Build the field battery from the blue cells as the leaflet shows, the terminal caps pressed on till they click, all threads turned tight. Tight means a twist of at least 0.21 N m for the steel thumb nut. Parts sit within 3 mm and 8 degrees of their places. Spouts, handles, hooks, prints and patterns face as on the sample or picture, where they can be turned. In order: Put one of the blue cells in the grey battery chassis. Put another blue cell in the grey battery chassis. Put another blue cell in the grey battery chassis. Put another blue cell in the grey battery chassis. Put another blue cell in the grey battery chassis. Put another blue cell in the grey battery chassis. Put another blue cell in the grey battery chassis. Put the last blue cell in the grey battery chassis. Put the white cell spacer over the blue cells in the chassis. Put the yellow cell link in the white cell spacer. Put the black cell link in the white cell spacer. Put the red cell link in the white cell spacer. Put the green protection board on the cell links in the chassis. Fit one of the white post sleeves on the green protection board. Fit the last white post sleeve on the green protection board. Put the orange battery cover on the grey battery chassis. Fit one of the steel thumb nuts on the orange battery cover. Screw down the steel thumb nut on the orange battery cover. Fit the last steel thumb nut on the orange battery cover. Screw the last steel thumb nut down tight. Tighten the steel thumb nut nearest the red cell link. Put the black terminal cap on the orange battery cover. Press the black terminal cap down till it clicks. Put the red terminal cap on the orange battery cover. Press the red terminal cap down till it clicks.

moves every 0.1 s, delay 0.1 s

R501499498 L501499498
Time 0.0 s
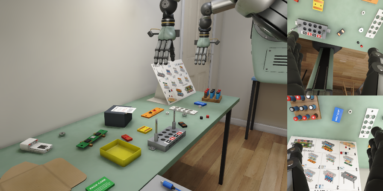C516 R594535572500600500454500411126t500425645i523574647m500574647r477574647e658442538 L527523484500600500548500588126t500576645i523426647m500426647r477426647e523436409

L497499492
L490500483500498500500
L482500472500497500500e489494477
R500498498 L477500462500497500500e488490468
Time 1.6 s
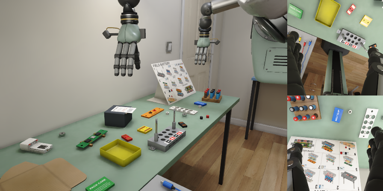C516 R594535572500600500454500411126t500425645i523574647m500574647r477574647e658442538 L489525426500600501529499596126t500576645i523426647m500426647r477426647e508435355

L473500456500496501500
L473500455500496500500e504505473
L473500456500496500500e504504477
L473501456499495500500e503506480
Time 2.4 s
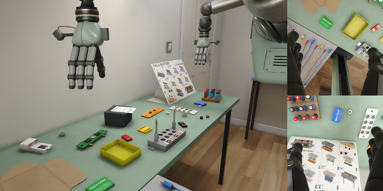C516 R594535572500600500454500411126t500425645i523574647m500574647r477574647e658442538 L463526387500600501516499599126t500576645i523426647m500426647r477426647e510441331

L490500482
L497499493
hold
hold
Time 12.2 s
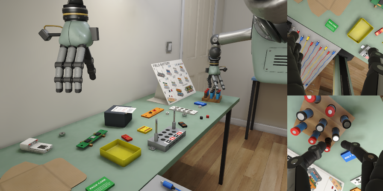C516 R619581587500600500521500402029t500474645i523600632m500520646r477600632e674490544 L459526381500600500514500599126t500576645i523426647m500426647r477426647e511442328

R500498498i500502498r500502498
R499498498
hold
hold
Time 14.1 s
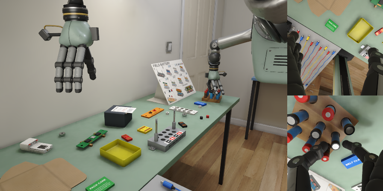C516 R619589587500600500521500402025t500478645i523600632m500521646r477600632e672490545 L459526381500600500514500599126t500576645i523426647m500426647r477426647e511442328

Rt500504500m500496500
Rt500504500i500503497m500496500r500503497
Rt500504500m500496500
Rt500504500m500496500
Rt500501500m500496499
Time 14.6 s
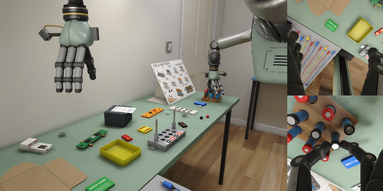C516 R619589587500600500521500402017t500482645i523599632m500516647r477599632e672490545 L459526381500600500514500599126t500576645i523426647m500426647r477426647e511442328

Rt500506498i500501499m500489496r500501499
Rt500510495i500498502m500483492r500498502
Rt500512495i500495504m500482492r500495504
R500497499t500513495i500494505m500481492r500494505
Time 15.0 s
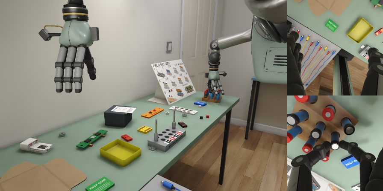C516 R619589587500600500521500402014t500483645i523598633m500514646r477598633e672490545 L459526381500600500514500599126t500576645i523426647m500426647r477426647e511442328

R500490499i500494504r500494504
R499482497i500495504r500495504
R492477491
R484475483
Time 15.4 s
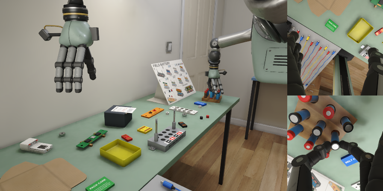C516 R619587587500600500521500402013t500484644i523591639m500514646r477591639e673490544 L459526381500600500514500599126t500576645i523426647m500426647r477426647e511442328

R473480474
R465487466
R461492463
R462495463i500499501r500499501
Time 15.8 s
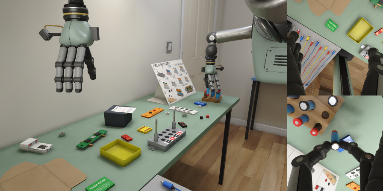C516 R607577576500600500521500402013t500484644i523589640m500514646r477589640e670488546 L459526381500600500514500599126t500576645i523426647m500426647r477426647e511442328

R462496463
R462496463
R462496463
R462496463500500501500
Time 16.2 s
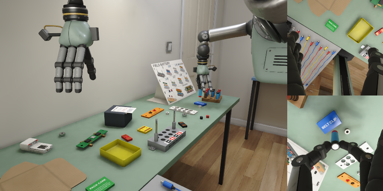C516 R590576561500600500521500402013t500484644i523588641m500514646r477588641e659485550 L459526381500600500514500599126t500576645i523426647m500426647r477426647e511442328

R462496463
R462496463
R462496463e454490503
R462496463e449486499
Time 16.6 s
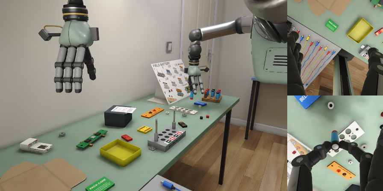C516 R573574544500600501521501402013t500484644i523587641m500514646r477587641e641482554 L459526381500600500514500599126t500576645i523426647m500426647r477426647e511442328

R461495463e448484496
R462495464e450487493
R462496463
R462496463e449490486
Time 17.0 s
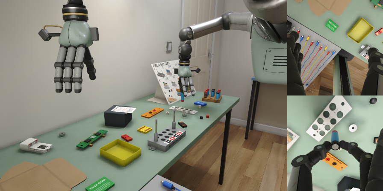C516 R555573529500600500521500402013t500484644i523587641m500514646r477587641e619475552 L459526380500600500514500599126t500576645i523426647m500426647r477426647e511442328

R462496463e450487482
R462496463e450491478
R463496463e454497477
R464496462e457497475
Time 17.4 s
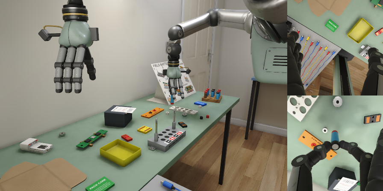C516 R538572513500600500521500402013t500484644i523587641m500514646r477587641e597471545 L459526380500600500514500599126t500576645i523426647m500426647r477426647e511442328

R467497460
R470496457500500501500
R474496455
R478496453e466490464
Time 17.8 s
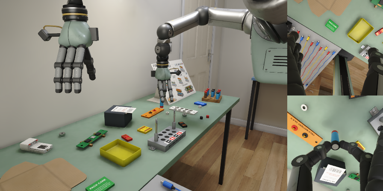C516 R522571495500600500521500402013t500484644i523587641m500514646r477587641e579471533 L459526380500600500514500599126t500576645i523426647m500426647r477426647e511442328

R484496451e470489464
R490496449e474497467
R499497448e478502471
R505497449e481502472
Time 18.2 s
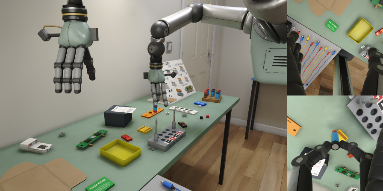C516 R514569473500600500521500402013t500484644i523587641m500514646r477587641e565468518 L459526380500600501514499599126t500576645i523426647m500426647r477426647e511442328

R509499449e482504471
R510502449e483498467
R510511452e483499464
R509519459e485509469
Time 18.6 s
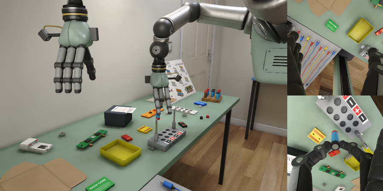C516 R517569450500600500521500402013t500484644i523587641m500514646r477587641e557468504 L459526380500600500514500599126t500576645i523426647m500426647r477426647e511442328

R507524473e489517480
R504523488499500501500e494516490
R502514497
hold
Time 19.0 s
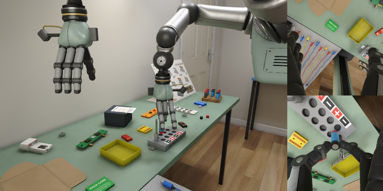C516 R519579437500600500521500402013t500484644i523587641m500514646r477587641e552473494 L458526380500600501514499599126t500576645i523426647m500426647r477426647e511442328

hold
hold
hold
hold
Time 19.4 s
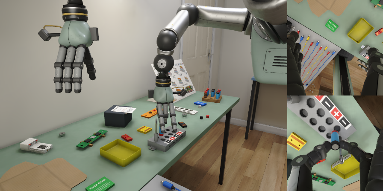C516 R519580437499600500521500402013t500484644i523587641m500514646r477587641e552474494 L459526380500600501514499599126t500576645i523426647m500426647r477426647e511442328

R502499502
hold
hold
R501499501
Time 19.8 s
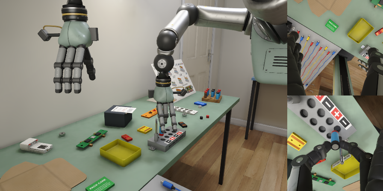C516 R519580438499600500521500402013t500484644i523587641m500514646r477587641e552474495 L459526380500600501514499599126t500576645i523426647m500426647r477426647e511442328

hold
hold
R502500500
R503502499
R504504498500500499500
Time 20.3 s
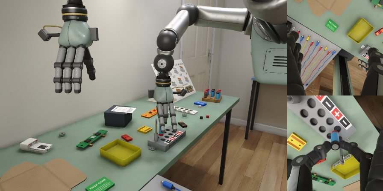C516 R519581438499600500521500402013t500484644i523587641m500514646r477587641e552474495 L459526380500600501514499599126t500576645i523426647m500426647r477426647e511442328

R504504498499500499500
R504504499
R503504499
R502504499499499500500
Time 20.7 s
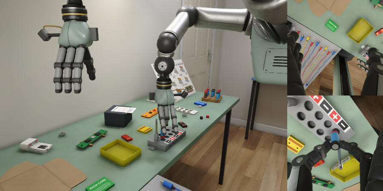C516 R520583437501600499521499402013t500484644i523587641m500514646r477587641e551475495 L459526380500600501514499599126t500576645i523426647m500426647r477426647e511442328

R502505500
R502505501500500500500
R501504501
R501504500
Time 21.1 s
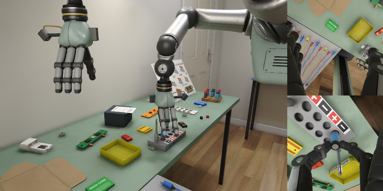C516 R521585436501600498522498402013t500484644i523587641m500514646r477587641e551477495 L459526380500600501514499599126t500576645i523426647m500426647r477426647e511442328

R501505500
R502505500
R502505500
R501504500
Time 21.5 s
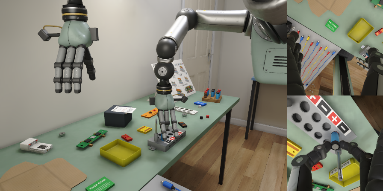C516 R521588436501600498522498402013t500484644i523587641m500514646r477587641e551479494 L459526380500600501514499599126t500576645i523426647m500426647r477426647e511442328

R501504501
R501503501
R501499500
hold
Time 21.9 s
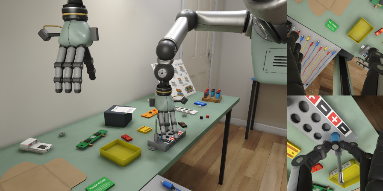C516 R521589436501600498521498402013t500484644i523587641m500514646r477587641e551480494 L459526380500600501514499599126t500576645i523426647m500426647r477426647e511442328

hold
hold
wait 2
R502500501t500510496m500484493
Rt500504499m500493498
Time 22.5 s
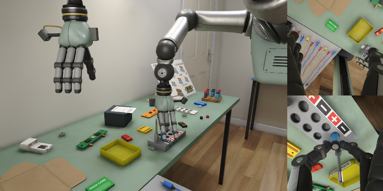C516 R520589436501600498522498402013t500484644i523587641m500514646r477587641e551480494 L459526380500600501514499599126t500576645i523426647m500426647r477426647e511442328

Rt500499500i500501500m500500501r500501500
Rm500501500
Rt500499500
Rt500499500m500501499
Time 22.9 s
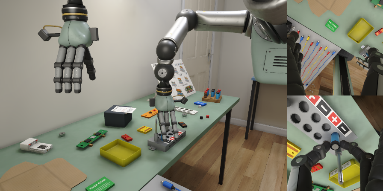C516 R521589436501600498522498402016t500483645i523587641m500516647r477587641e551480494 L459526380500600501514499599126t500576645i523426647m500426647r477426647e511442328

Rt500498500i500499501m500502500r500499501
Rt500494500i500503498m500506500r500503498
Rt500494500i500509494r500509494
Ri500507495m500504500r500507495
Ri500512491r500512491
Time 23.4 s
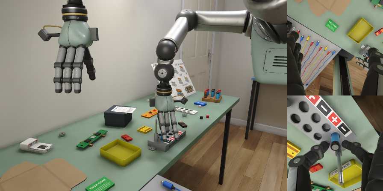C516 R521589436501600498522498402026t500478645i523591639m500521646r477591639e551480494 L459526380500600501514499599126t500576645i523426647m500426647r477426647e511442328

hold
R501498500i500507494r500507494
R501491500
R502482501i500504496r500504496
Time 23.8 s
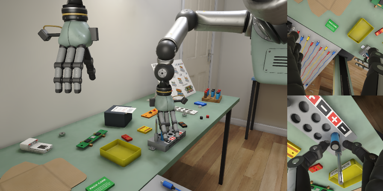C516 R521588436501600498522498402029t500476645i523599632m500522647r477599632e551480494 L459526380500600501514499599126t500576645i523426647m500426647r477426647e511442328

R503470503
R503459505
R506454511i500503498r500503498
R510455518e515470521
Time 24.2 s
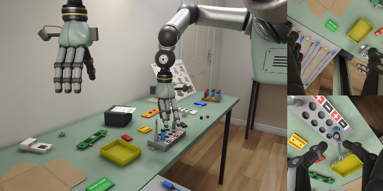C516 R521574438500600498522498402029t500476645i523599632m500522647r477599632e553472497 L459526380500600501514499599126t500576645i523426647m500426647r477426647e511442328

R515464529i500504496r500504496e519474527
R519475539i500502498r500502498e523482534
R522488545e526492539
R523499547e527498538
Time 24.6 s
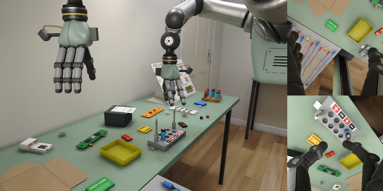C516 R528560452500600498522498402029t500476645i523602629m500522647r477602629e562461510 L459526380500600501514499599126t500576645i523426647m500426647r477426647e511442328

R523505548
R523506548
R523506547
R523506547
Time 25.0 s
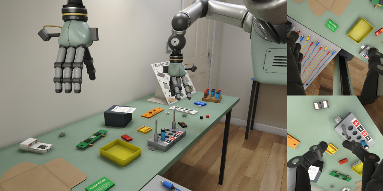C516 R538562473500600498522498402029t500476645i523603629m500522647r477603629e576461527 L459526380500600501514499599126t500576645i523426647m500426647r477426647e511442328

R523506547501500500500e537504529
R523506548e539502526
R524506547e541504524
R526506546e543507522
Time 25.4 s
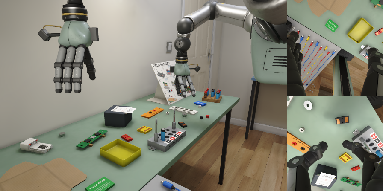C516 R548565494500600498522498402029t500476645i523603629m500522647r477603629e593463541 L459526380500600501514499599126t500576645i523426647m500426647r477426647e511442328

R527506545e544508519
R529506544
R530506544
R531507543
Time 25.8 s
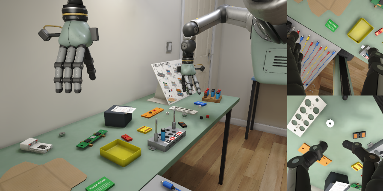C516 R560568513500600498522498402029t500476645i523603629m500522647r477603629e614467550 L459526380500600501514499599126t500576645i523426647m500426647r477426647e511443328

R533507541
R533506540e544512503
R535506539
R536506538
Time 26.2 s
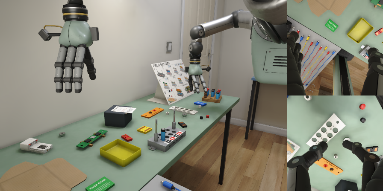C516 R574571532500600498522498402029t500476645i523603629m500522647r477603629e637473553 L459526381500600501514499599126t500576645i523426647m500426647r477426647e511443328

R538506537501500499500
R538506535
R538506534
R537506534
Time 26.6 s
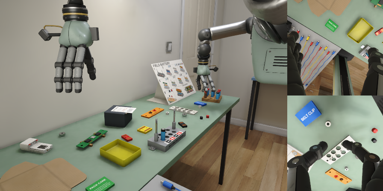C516 R588574546500600499522499402029t500476645i523603629m500522647r477603629e658482550 L459526381500600501514499599126t500576645i523426647m500426647r477426647e511443328

R538506534
R539506534e528512488
R538506534e524506489
R538506534e519500491
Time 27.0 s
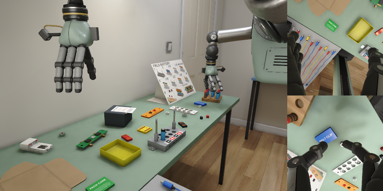C516 R607577563500600499522499402029t500476645i523603629m500522647r477603629e673490544 L459526381500600501514499599126t500576645i523426647m500426647r477426647e511442328

R538506534e516496492
R535505533e511493495
R530504527e507494496
R522503520
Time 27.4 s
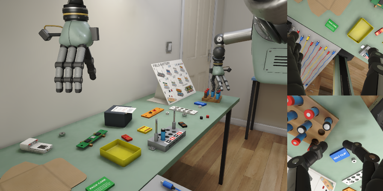C516 R623580579500600499522499402029t500476645i523603629m500522647r477603629e680489540 L459526381500600500514500599126t500576645i523426647m500426647r477426647e511443329

R512501511
R505499503
hold
R500499498
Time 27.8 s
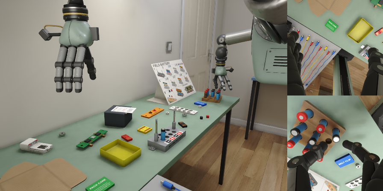C516 R628581583500600500522500402029t500476645i523603629m500522647r477603629e682488539 L459526381500600500514500599126t500576645i523426647m500426647r477426647e511443329

hold
hold
R500499498
R499499497
hold
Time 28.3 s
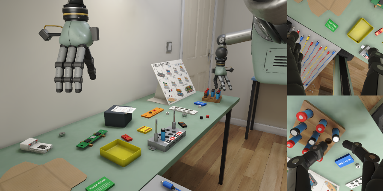C516 R628581583500600500522500402029t500476645i523603629m500522647r477603629e682488539 L459526381500600500514500599126t500576645i523426647m500426647r477426647e511443329

hold
hold
R501505499500500501500
R500512499
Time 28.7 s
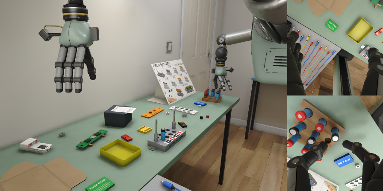C516 R628581582500600500522500402029t500476645i523603629m500522647r477603629e682488539 L459526381500600500514500599126t500576645i523426647m500426647r477426647e511443329

R500515499
R500513499
R501510499
R501506499
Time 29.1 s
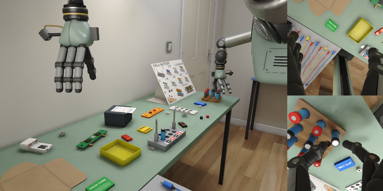C516 R627587582500600500522500402029t500476645i523603629m500522647r477603629e681488540 L459526381500600500514500599126t500576645i523426647m500426647r477426647e511443329

R501502499
hold
hold
R500499499t500501500m500498500
Rt500504500m500495500
